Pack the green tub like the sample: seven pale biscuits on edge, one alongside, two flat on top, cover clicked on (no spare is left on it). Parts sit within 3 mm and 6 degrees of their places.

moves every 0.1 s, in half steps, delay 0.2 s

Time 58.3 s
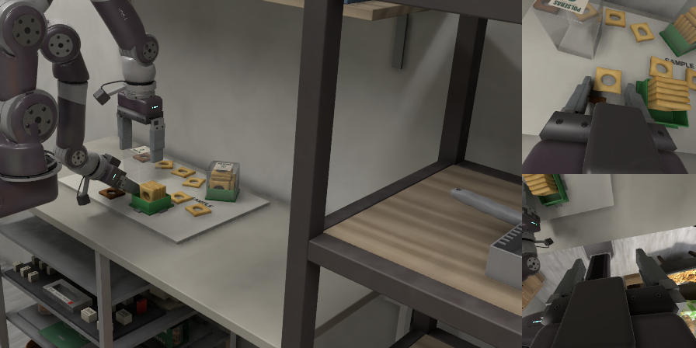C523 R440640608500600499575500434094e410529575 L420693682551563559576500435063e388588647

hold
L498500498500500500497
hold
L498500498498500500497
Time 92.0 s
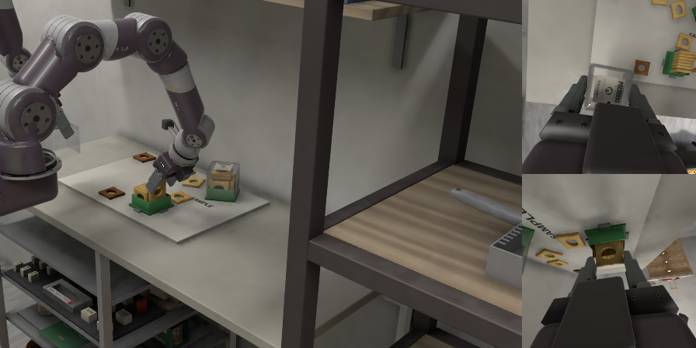C523 R442680657455579541434501425052e443575607 L374657686531590532572500431076e341541646

R499514496
R499510496
R500508498
hold
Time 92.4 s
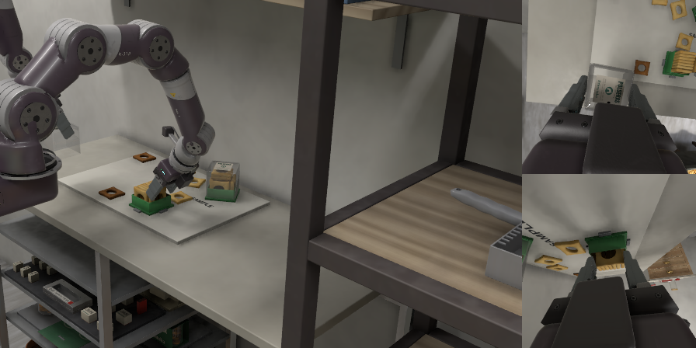C523 R442684656455579541434501425052e444579607 L374657686531590532572500431076e341541646

hold
R500500498500500500511
hold
hold
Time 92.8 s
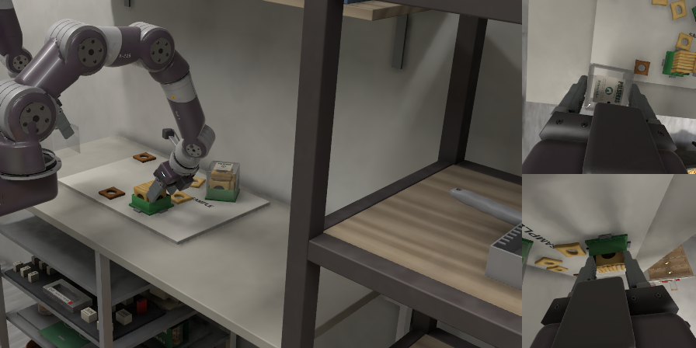C523 R443686656455579542434502425052e445580608 L374657686531590532572500431076e341541646

hold
R500496498
R505484493502502498500
R510470490503504495500
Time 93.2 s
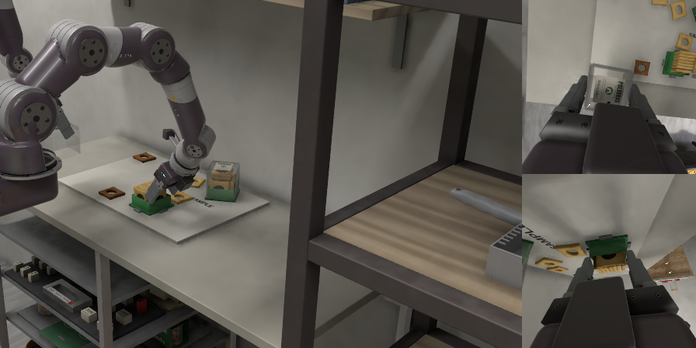C523 R443686656455579541434502425063e445580608 L374657686531590532572500431076e341541646

R515458504507496484500
R516452522513484469500
R512454545523476455500
R507460562531470446500
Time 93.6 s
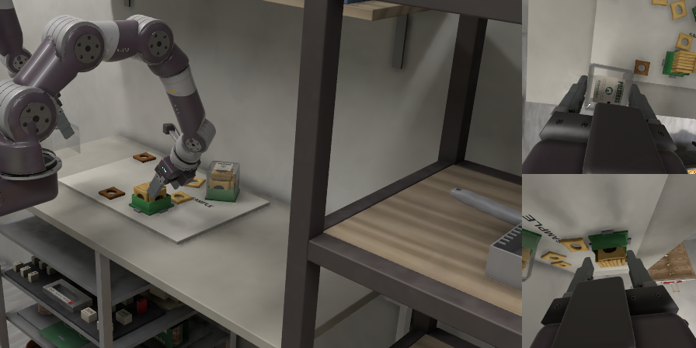C523 R445681656459580544434507425063e443574605 L374657686531590532572500431076e341541646

R506468570534466437500
R508476572533466433500
R508482572528468430500
R508488570524470429500
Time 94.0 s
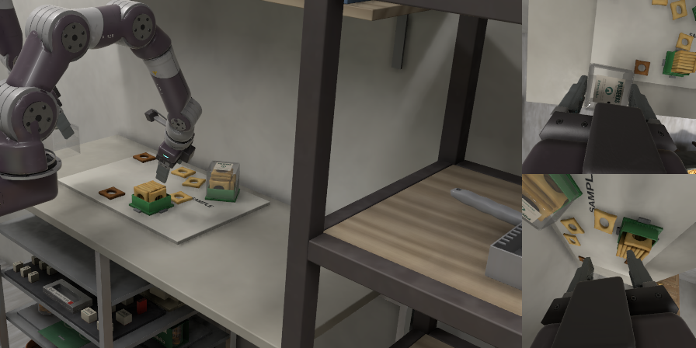C523 R447673666477582552457539419063e434568606 L374657686531590532572500431076e341541646

R508492570520472429500
R508494570516472430500
R506498572510474431500
R505504576502474433500
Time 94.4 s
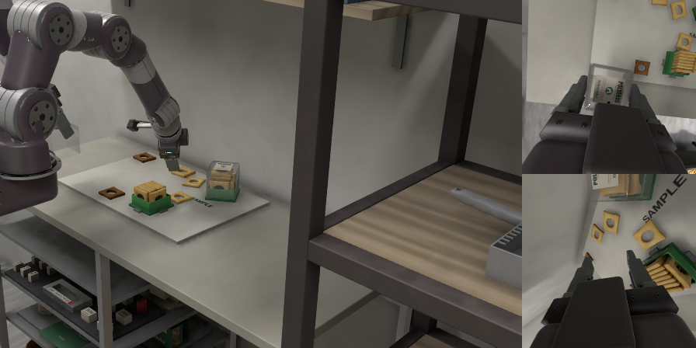C523 R450670684507574567511566426063e422576604 L374657686531590532572500431076e341541646

R504514581489474435500
R504522582477476439500
R503524564472482454500
R501522542471486473500
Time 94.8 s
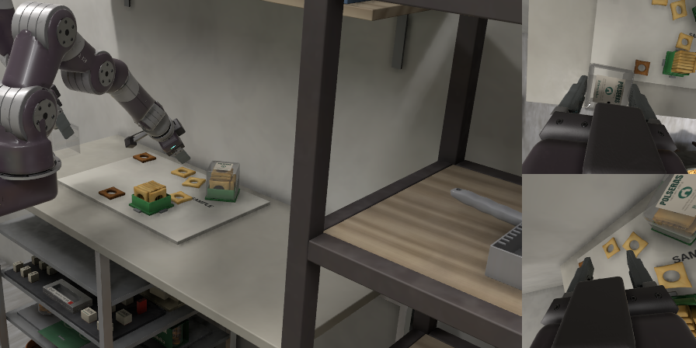C523 R451672701527566570556549433063e414594607 L374657686531590532572500431076e341541646

R501522530473488482500
R501526526475490484500
R501530530479490483500
R501534530483488485500
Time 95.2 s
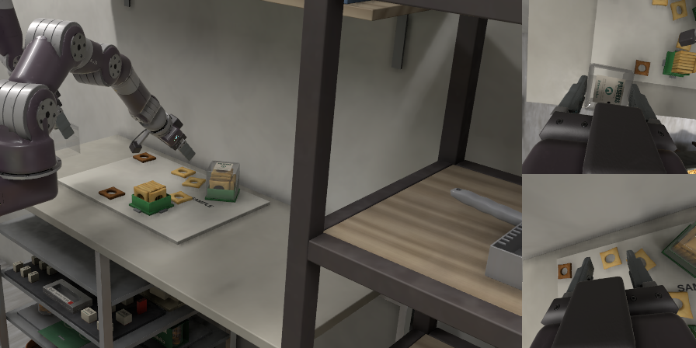C523 R452677712536572559573518434063e415593625 L374657687531590532572500431076e341541646

R500534522492490487500
R500530514499494492500
R501516506501498496500
hold
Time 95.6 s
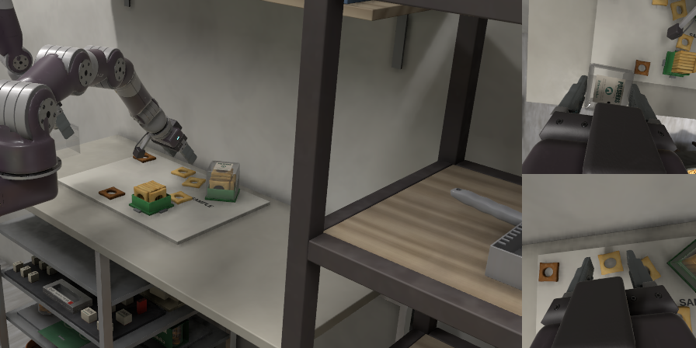C523 R452685718539575553579501439063e415599634 L374657687531590532572500431076e341541646

hold
R500498498502500500500
hold
hold
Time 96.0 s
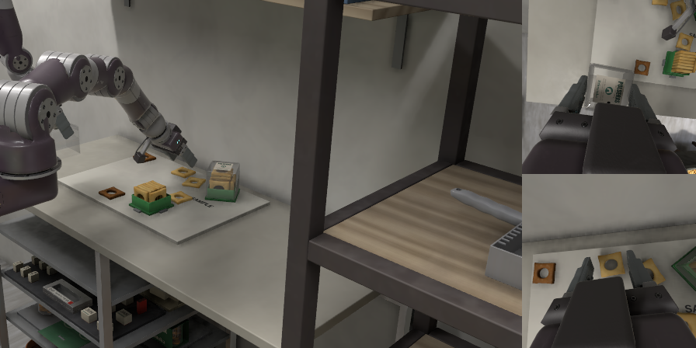C523 R452687720540574553580500440063e414603634 L374657686531590532572500431076e341541646

R499512496
R499524496500498500500
R498526498
R500522498
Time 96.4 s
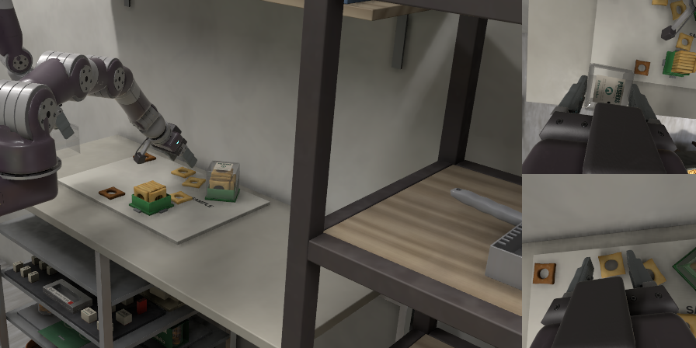C523 R452688720540574554580500440063e414604634 L374657686531590532572500431076e341541646

R499516496
R500510498
R500504498
hold
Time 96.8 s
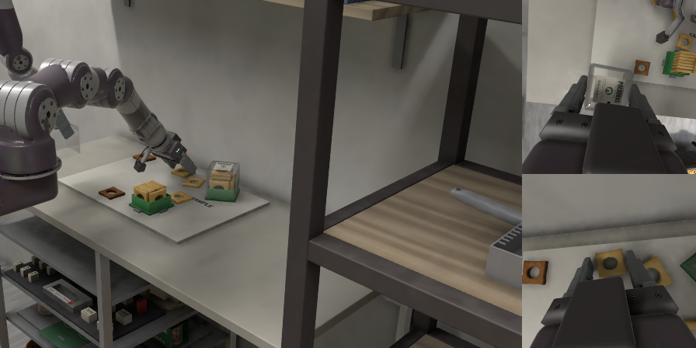C523 R452694720540574554580500440063e414610634 L374657687531590532572500431076e341541646

hold
R499498496500500500497
hold
R499498496500500500497
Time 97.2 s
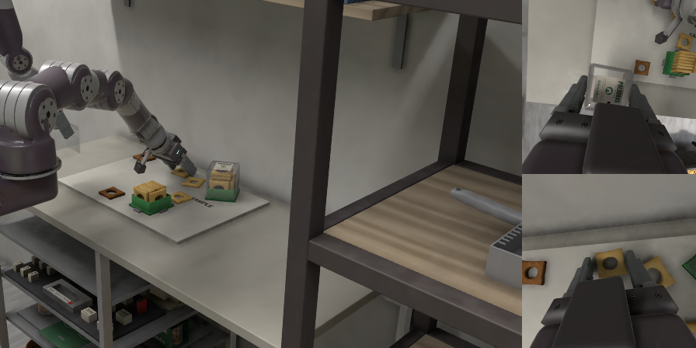C523 R452694720540574554580500441063e414611634 L374657686531590532572500431076e341541646

hold
R499498496502500500497
hold
R500496498500500500497
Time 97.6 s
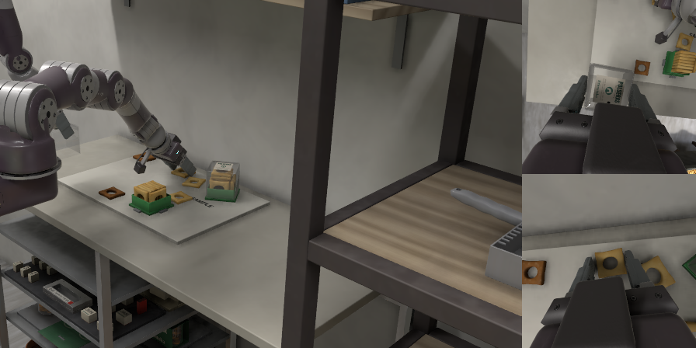C523 R452695720540574554580500441055e414611634 L374657686531590532572500431076e341541646

hold
R499498496500500500497
hold
hold
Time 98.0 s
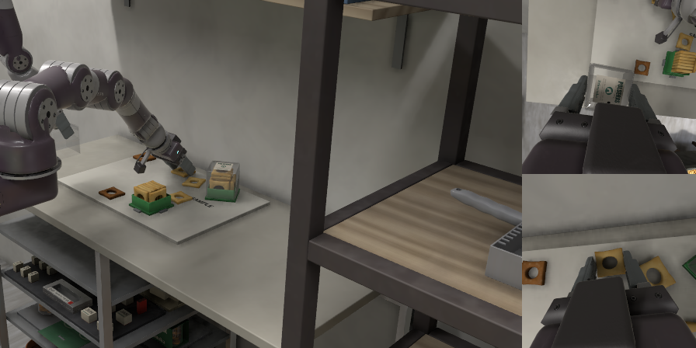C523 R452694720540574554580500440052e414611634 L374657686531590532572500431076e341541646

R500498498500500500497
hold
R499498496
hold
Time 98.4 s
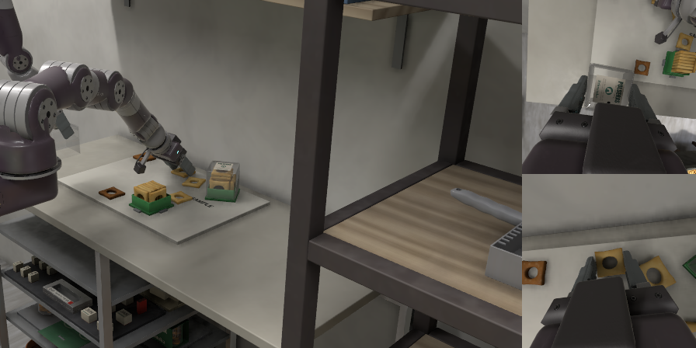C523 R452695720540574554580500440052e414611634 L374657686531590532572500431076e341541646

hold
R501480496
R499462492
R494446477
R488440453500502500500e491424473 Le500500500
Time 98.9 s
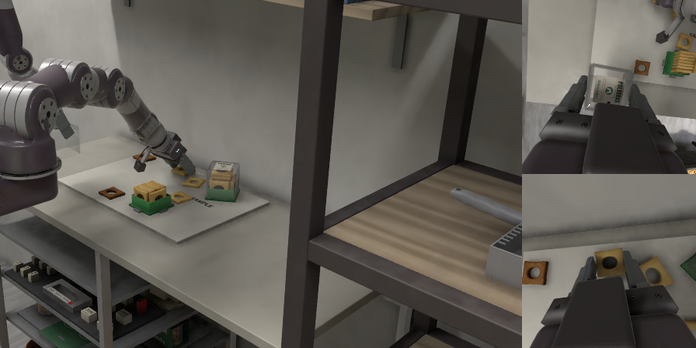C523 R452692720540574554580500440051e414609634 L374657687531590532572500431076e341541646

R480446420500504500500e486420452 Le500500498
R472458395500504500500e478426433 Le500502498
R467468380498506500500e475442415
R468476376498506500500e472454407
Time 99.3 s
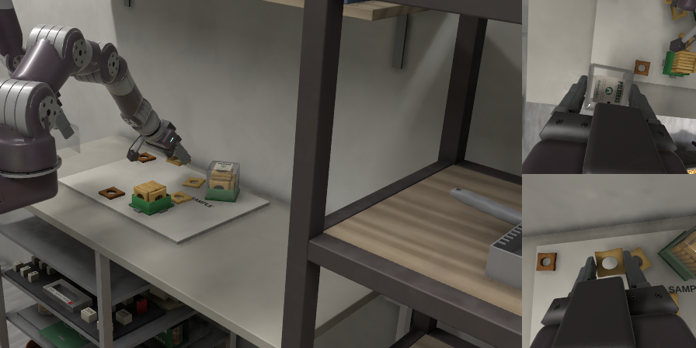C523 R449681708541574554579500439051e412594628 L374657687531590532572500431076e341541645

R470484373498506500500e474458411 Le500500498
R468490376498506500500
R470498387498506500500
R475502405498506500500
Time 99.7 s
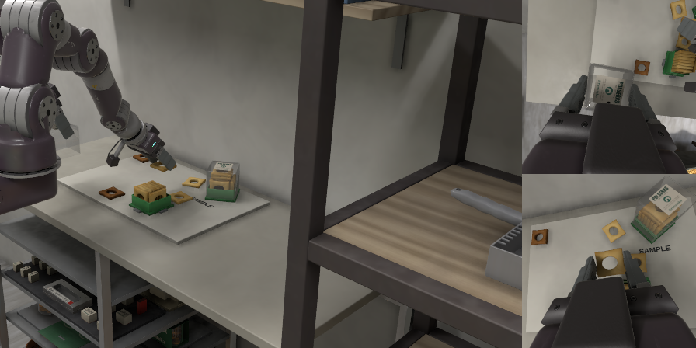C523 R442676682543574552577500437051e406583608 L374657686531590532572500431076e341541645

R482504430
R487504451
R495502472500502500500
hold
